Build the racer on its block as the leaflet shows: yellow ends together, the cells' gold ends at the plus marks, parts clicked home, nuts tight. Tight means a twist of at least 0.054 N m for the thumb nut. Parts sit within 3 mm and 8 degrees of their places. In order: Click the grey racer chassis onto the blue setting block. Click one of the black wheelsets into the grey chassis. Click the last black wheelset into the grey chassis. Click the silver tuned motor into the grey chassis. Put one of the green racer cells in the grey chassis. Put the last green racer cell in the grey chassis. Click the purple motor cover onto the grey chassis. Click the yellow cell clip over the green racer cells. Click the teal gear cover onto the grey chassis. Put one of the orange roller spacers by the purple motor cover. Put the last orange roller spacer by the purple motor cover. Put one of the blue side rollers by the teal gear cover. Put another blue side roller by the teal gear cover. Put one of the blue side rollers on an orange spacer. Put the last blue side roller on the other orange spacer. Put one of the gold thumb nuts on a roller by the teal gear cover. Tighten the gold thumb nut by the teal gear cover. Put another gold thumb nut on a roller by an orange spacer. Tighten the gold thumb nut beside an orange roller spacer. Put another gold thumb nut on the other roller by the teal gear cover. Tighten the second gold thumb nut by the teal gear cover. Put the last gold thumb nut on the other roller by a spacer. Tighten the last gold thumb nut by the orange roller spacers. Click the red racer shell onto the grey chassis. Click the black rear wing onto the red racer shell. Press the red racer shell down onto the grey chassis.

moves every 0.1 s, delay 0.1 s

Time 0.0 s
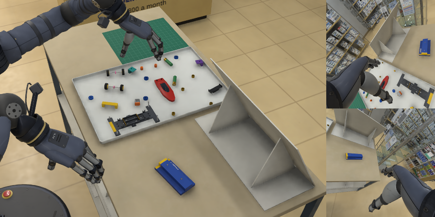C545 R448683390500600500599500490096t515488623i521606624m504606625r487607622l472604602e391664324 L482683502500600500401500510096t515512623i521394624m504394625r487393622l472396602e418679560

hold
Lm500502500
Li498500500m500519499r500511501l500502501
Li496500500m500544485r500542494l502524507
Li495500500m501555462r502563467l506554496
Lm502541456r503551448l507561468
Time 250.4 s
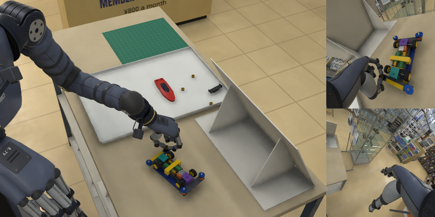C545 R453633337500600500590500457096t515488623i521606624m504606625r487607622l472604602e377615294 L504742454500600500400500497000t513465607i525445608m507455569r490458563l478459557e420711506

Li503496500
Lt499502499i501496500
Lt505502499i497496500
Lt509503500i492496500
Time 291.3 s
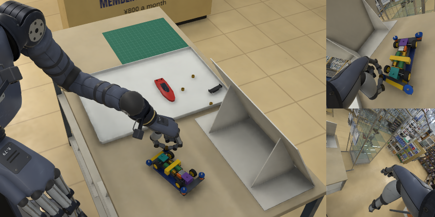C545 R453633337500600500590500457096t515488623i521606624m504606625r487607622l472604602e377615294 L504742454500600500400500497002t514466607i524443608m507455569r490458563l478459557e420711506

Lt501502500i499496500
Lt505501500i495498500
Lt508501500i494499500
hold
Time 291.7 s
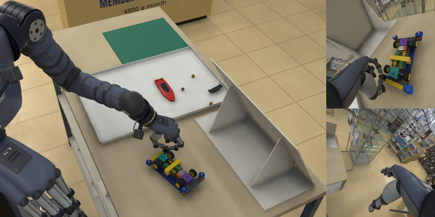C545 R453633337500600500590500457096t515488623i521606624m504606625r487607622l472604602e377615294 L504742454500600500400500497006t517469606i520439607m507455569r490458563l478459557e420711506

Lt503497499i498503499
Lt500494498i500508498
Lt500491497i502511497
Lt498492498
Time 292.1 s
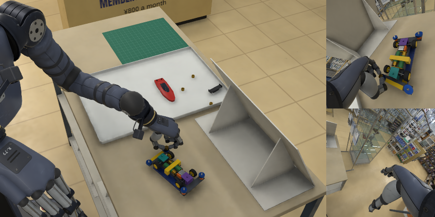C545 R453633337500600500590500457096t515488623i521606624m504606625r487607622l472604602e377615294 L504742454500600500400500497003t520467606i519443607m507455569r490458563l478459557e420711506

hold
hold
hold
hold
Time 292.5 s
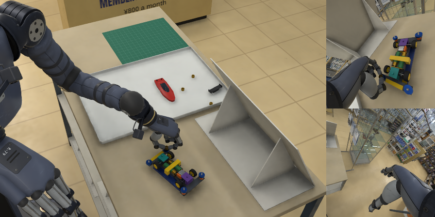C545 R453633337500600500590500457096t515488623i521606624m504606625r487607622l472604602e377615294 L504742454500600500400500497002t518466607i520443608m507455569r490458563l478459557e420711506

Lt499492496
hold
hold
Li501508496
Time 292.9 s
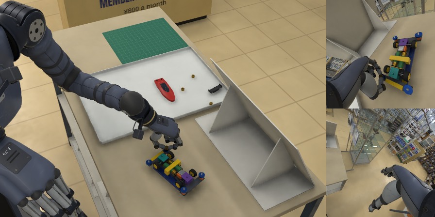C545 R453633336500600500590500457096t515488623i521606624m504606625r487607622l472604602e377615294 L504742454500600500400500497001t517466607i520443608m507455569r490458563l478459557e420711506

Lt500501500i500500499
Li500497500
Lt500502500i500495500
Lt501502500i500496500
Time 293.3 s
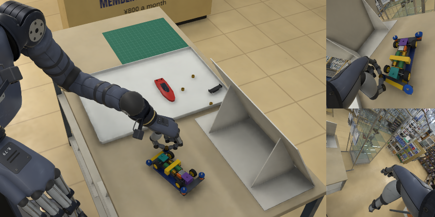C545 R453633337500600500590500457096t515488623i521606624m504606625r487607622l472604602e377615294 L504742454500600500400500497004t517467607i520441607m507455569r490458563l478459557e420711506

Lt502502500i498498500
Lt503501500
Lt503500500i498500500
Lt502498499i499502499
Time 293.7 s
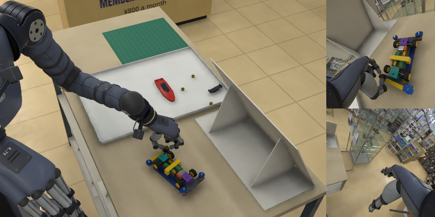C545 R453633337500600500590500457096t515488623i521606624m504606625r487607622l472604602e377615294 L504742454500600500400500497007t519469607i519439607m507455569r490458563l478459557e420711506

Lt501495498i501506498
Lt500491497i502510497
Lt498491497i502510497
Lt498492498
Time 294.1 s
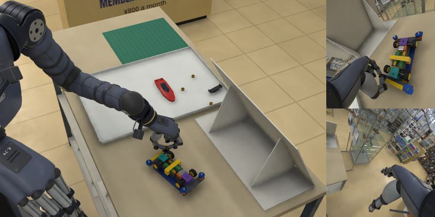C545 R453633337500600500590500457096t515488623i521606624m504606625r487607622l472604602e377615294 L504742454500600500400500497002t520466606i519443607m507455569r490458563l478459557e420711506

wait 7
Lt501492496
Lt501496498i500504498
Lt501500498i499498499
Lt501503499i499495500
hold
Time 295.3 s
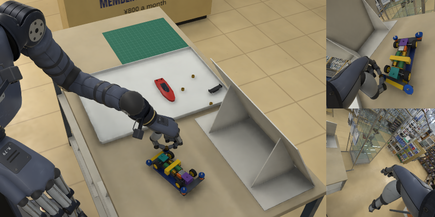C545 R453633337500600500590500457096t515488623i521606624m504606625r487607622l472604602e377615294 L504742454500600500400500497002t520466607i519443607m507455569r490458563l478459557e420711506

Lt500502500
Lt499500500i501499500
Li501500500
Lt500501500i499500500
Lt499501500i499499500m500501503r500501501l500501501
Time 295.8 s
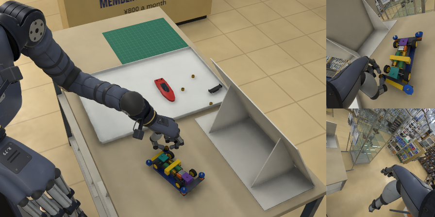C545 R453633337500600500590500457096t515488623i521606624m504606625r487607622l472604602e377615294 L504742454500600500400500497007t519469606i519438607m507455569r490458563l478459557e420711506

Lt498501500i499498500m499501505r500500502l501502503
Lt498500500i500499500r500500502
Lr500500502l501500501
L499501501m500500501r500501502
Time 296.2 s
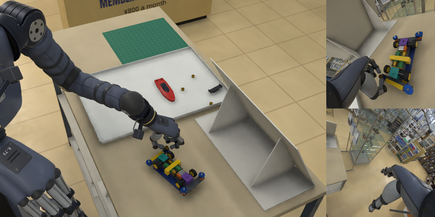C545 R453633337500600500590500457096t515488623i521606624m504606625r487607622l472604602e377615294 L504742454500600500400500497008t518470606i518437608m506457574r490459565l479461559e420711506

Lt500495500i500505500
Ll500500501
Li500505500
Lt500503500i501505500
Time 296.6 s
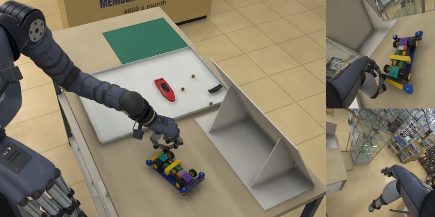C545 R453633337500600500590500457096t515488623i521606624m504606625r487607622l472604602e377615294 L504742454500600500400500497002t517466606i518441608m506457574r490459566l479461560e420711506

L500500500t500503500i500503500
Lt501496497i501505497m500500499r500500498l500500499
Lt501489495i502509494m500500497r500500497l500500497
Lt502485493i503513491l501500497
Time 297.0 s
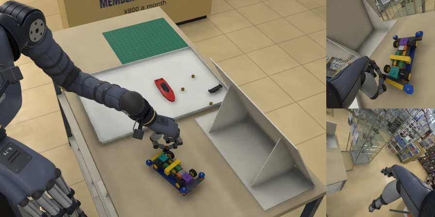C545 R453633337500600500590500457096t515488623i521606624m504606625r487607622l472604602e377615294 L504742454500600500400500497001t518466605i519443607m506457573r490459565l478461559e420711506

Lm500500497r500500497
Lt502486493i503515491m500500497r500500497l501499498
L500500500500503500500m500500497l501500498
L500500500500508500500m500500497r500500497l500500498
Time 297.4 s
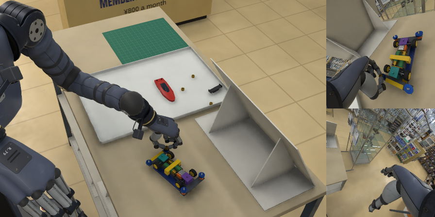C545 R453633337500600500590500457096t515488623i521606624m504606625r487607622l472604602e377615294 L504742454500600500400500498001t518465606i518443608m506457569r490460562l479460556e420710507

L500500500500514500500m500500497l500500498
L500500499500519500500
L500500499500519500500m500500497r500499497l500499498
L500500500500515501500
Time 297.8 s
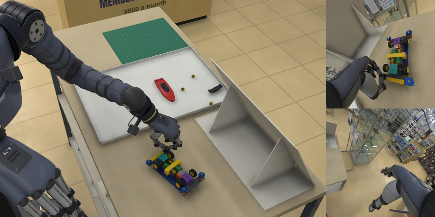C545 R453633337500600500591500457096t515488623i521606624m504606625r487607622l472604602e377615294 L504742454500600500403500523000t518465606i518443608m506457566r490459559l479460553e422706515

L500500500500509501500
L499500500500504500500t500486492m500499498r500499498l500499498
hold
hold
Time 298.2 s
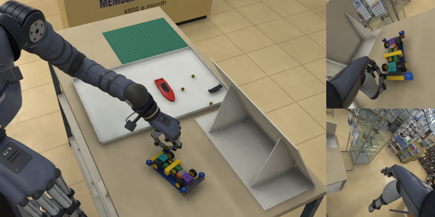C545 R453633337500600500590500457096t515488623i521606624m504606625r487607622l472604602e377615294 L504742454500600500405500531001t518465606i518443608m506456563r490458556l478458551e423704518

Lt500490495i502511494
Lt500497499i500503499
Lt500501500i500499500m500500501r500500501l500500501
Lt501503500i500498500
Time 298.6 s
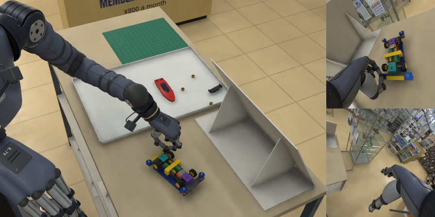C545 R453633337500600500590500457096t515488623i521606624m504606625r487607622l472604602e377615294 L504742454500600500405500531002t518466606i518442609m506456563r490458556l478458551e423704518

Lt501504501i500497499
Lt500503500
Lt500501500i500498500
Li499497500m500501501r500501501l500501501
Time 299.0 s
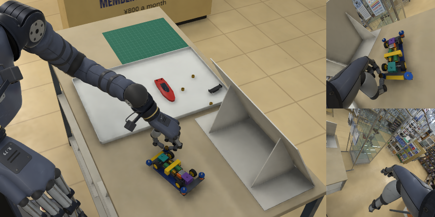C545 R453633337500600500590500457096t515488623i521606624m504606625r487607622l472604602e377615294 L504742454500600500405500531007t519469606i518439608m506456564r490458557l478458552e423704518

Lt499499500m500501505r500501502
Li500499500m500500506r500501506l501502503
Lt499500500m500500506l500501503
Lm500500506l501502504
Lr500500502l501501505
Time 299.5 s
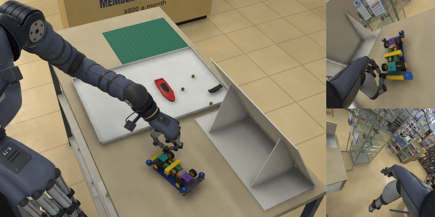C545 R453633337500600500590500457096t515488623i521606624m504606625r487607622l472604602e377615294 L504742454500600500405500531007t518468606i518437608m506456570r491460563l478460555e423704518

L500500500500499500500r500500502
L500500500500494500500l500500502
L500500500500489500500r499500502
L500500500500484500500
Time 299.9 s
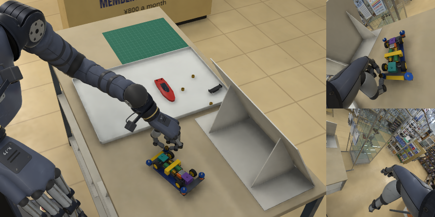C545 R453633337500600500590500457096t515488623i521606624m504606625r487607622l472604602e377615294 L504742454500600500403500525007t518469606i518437608m506457574r491460565l479461559e422706515

L500500500500481500500r500500501e495512480
L499499499500482500500
L499499499500487500500t500495500i500505500
L500500500501493500500
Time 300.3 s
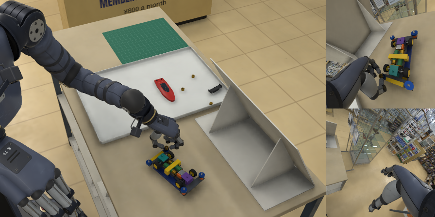C545 R453633337500600500590500457096t515488623i521606624m504606625r487607622l472604602e377615294 L503742454500600499400500500006t518469606i518437608m506457574r490460566l479461559e420710507

L500501501501498500500i501505500
Lt500502500i500501500
Lt501496497i501506497m500500499r500500499l500499499
Lt501490494i502511493m500500497r500500497l501499498
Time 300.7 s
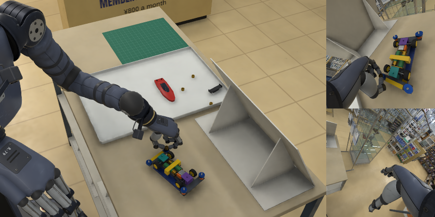C545 R453633337500600500590500457096t515488623i521606624m504606625r487607622l472604602e377615294 L503742454500600500400500496003t517467606i518441608m506457574r490460566l479461559e420711507

Lt502486492i503514491l501499497
Li503513492m500500497r500500497
L500500500500501500500t502486493i503514492m500500497r500500497l500500498
L501499499500505500500m500500497l500500498
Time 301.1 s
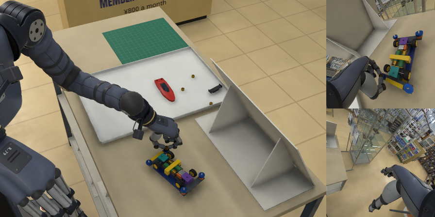C545 R453633337500600500590500457096t515488623i521606624m504606625r487607622l472604602e377615294 L503743454500600500400500497000t518465605i518443607m506457570r490460562l479460556e420711507

L501499499500511500500m500500497r500500497l500500498
L501500499500517500500m500500497l500499498
L501500499500520500500t501486492i503514491m500500497r500499497l500499498
L500500499499517500500
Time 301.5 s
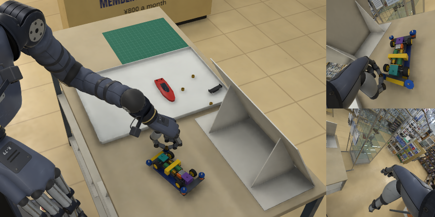C545 R453633337500600500591500457096t515488623i521606624m504606625r487607622l472604602e377615294 L504742454500600501401500515000t518465606i518443608m507456566r490460559l479460554e422706514

L500500499499513500500m500499498r499499498l500499498
L500500499500507500500
hold
Lm500499499r500499499
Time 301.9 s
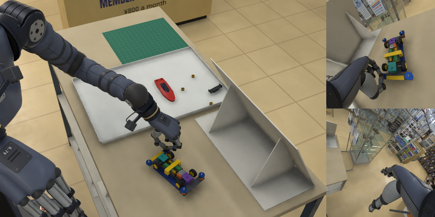C545 R453633337500600500591500457096t515488623i521606624m504606625r487607622l472604602e377615294 L504742454500600500405500531000t518465606i519443608m507456564r490459557l478459552e423704518

hold
hold
hold
hold
hold
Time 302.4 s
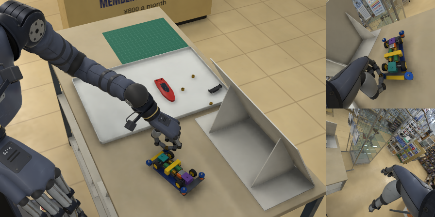C545 R453633337500600500590500457096t515488623i521606624m504606625r487607622l472604602e377615294 L504742454500600500405500531001t518465606i519443608m507455563r490458556l478459551e424704518

hold
Lt501489495i502511494
Lt500496498i501504498
Lt500501500i500499500
Lt500502500i500498500
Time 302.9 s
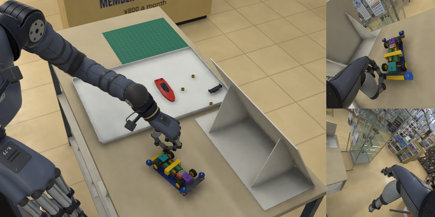C545 R453633337500600500590500457096t515488623i521606624m504606625r487607622l472604602e377615294 L504742454500600500405500531001t518465606i519443608m507455563r490458556l478459551e424704518

Lt500503500i499497500
L500500500i500497500
Lt501503500i500498500
Lt500501500i500498500m500501503r500501502l500501501
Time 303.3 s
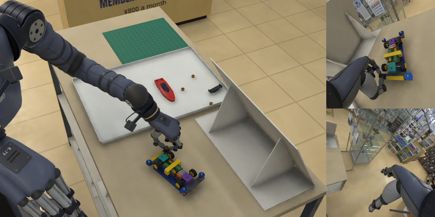C545 R453633337500600500590500457096t515488623i521606624m504606625r487607622l472604602e377615294 L504742454500600500405500531007t518469606i518439608m507455563r490458556l478459551e424704518

Lm500502506r500501504l500501504
Lm500502507l500501503
Lm500501507r500501506l501502503
Ll501501504
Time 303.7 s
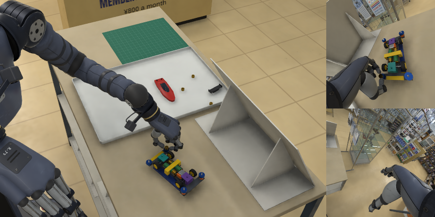C545 R453633337500600500590500457096t515488623i521606624m504606625r487607622l472604602e377615294 L504742454500600500405500531007t518469606i518438608m507457571r490459561l478460555e424704518

Lt500500501m500499503r500501505l501501504
Lr500500502
Lr500500502l500500502
Lm500500501
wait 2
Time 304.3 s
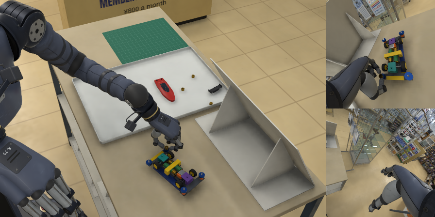C545 R453633337500600500590500457096t515488623i521606624m504606625r487607622l472604602e377615294 L504742454500600500405500531007t518469607i518438608m507456574r490460566l479461560e424704518

L500500500500495500500
L499500500500489500500
L499500500500484500500
L499500500500481500500
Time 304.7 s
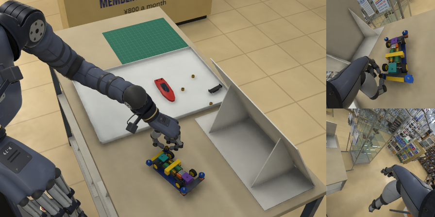C545 R453633337500600500590500457096t515488623i521606624m504606625r487607622l472604602e377615294 L504743454500600500401500517007t518469607i518438608m507456574r490460566l479461560e422707513

L500499500500482500500
L500499500501486500500
L500500500501493500500
hold
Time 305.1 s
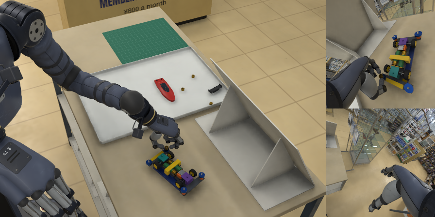C545 R453633337500600500590500457096t515488623i521606624m504606625r487607622l472604602e377615294 L504742454500600500400500497007t518469607i518438608m507456574r490460566l479461560e420710507

hold
hold
Lt500495500i501505500
hold
Li500505500
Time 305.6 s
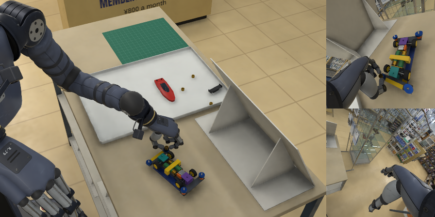C545 R453633337500600500590500457096t515488623i521606624m504606625r487607622l472604602e377615294 L504742454500600500400500497003t518466607i519441608m507456574r490460566l479461560e420711506

Lt500501499i500501499
Lt500498498i500503498m500500498r500500498l500500499
Lt501495496i501505496m500500497r500500497l501500497
Lt501493496i501506496m500500497
Lt500493497i501507497m500500497r500500497l501499497
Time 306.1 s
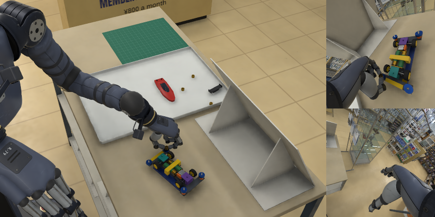C545 R453633337500600500590500457096t515488623i521606624m504606625r487607622l472604602e377615294 L504743454500600500400500497001t518466606i519443607m507456572r490460564l479461557e420711506

Lt500493497m500500497r500500497l501500497
Lm500500497r500500497l500500498
Lm500500497r500500497l500500498
Lm500500497r500500497l500500498
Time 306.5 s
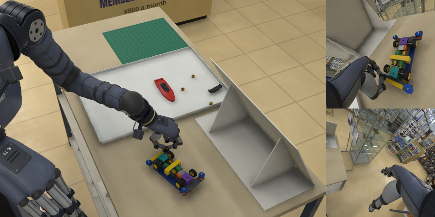C545 R453633337500600500590500457096t515488623i521606624m504606625r487607622l472604602e377615294 L504742454500600500400500497001t518466606i518443607m507456568r490460560l479461554e420711506

hold
Lm500500497r500499498l500499498
hold
hold
Lm500499498r499499499l500499499
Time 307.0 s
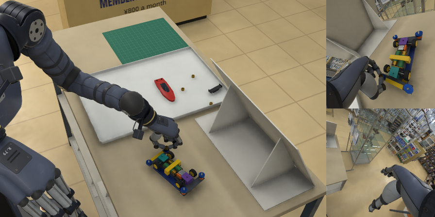C545 R453633337500600500590500457096t515488623i521606624m504606625r487607622l472604602e377615294 L504742454500600500400500497001t518466606i518443607m507456563r490459557l478459551e420711506

hold
hold
Lr500499499
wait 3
Lt501495498i501503498m500500501r500500501l500500501
Lt500502500i500496500m500500502r500501502l500501502
Li500495500m500500503r500501503
Lt501502500m500500503l501501502
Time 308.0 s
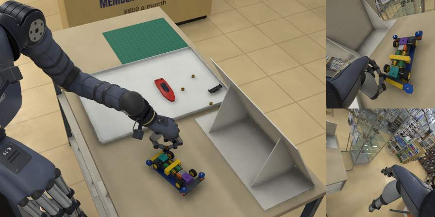C545 R453633337500600500590500457096t515488623i521606624m504606625r487607622l472604602e377615294 L503742454500600500400500497004t518467606i519440607m507455564r490459558l478460553e420711506

Li499498500r500500502
Lm500500502l501500502
Li500501500r500500502
Lt501497499i501505499
Lt500492497i501510497m500500501
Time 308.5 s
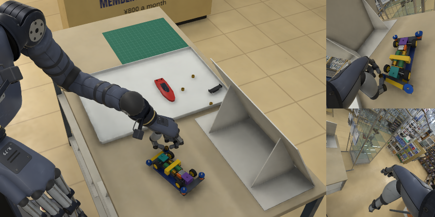C545 R453633337500600500590500457096t515488623i521606624m504606625r487607622l472604602e377615294 L504742454500600500400500497005t519467606i518439607m507455567r490459561l479460555e420711506

Lt500489496i502512496l500500501
Lt498490496m500500501
Li502509496r500500501
Lm500500501
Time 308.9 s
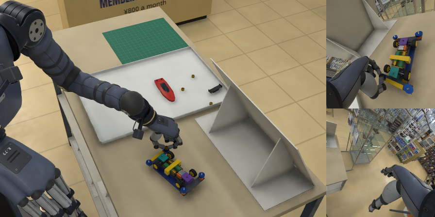C545 R453633337500600500590500457096t515488623i521606624m504606625r487607622l472604602e377615294 L504742454500600500400500497001t518465606i519443608m507455568r490459562l479460556e420711506

Lt499490495i502510495
Lt499490495
Lt498489495
Li501511495
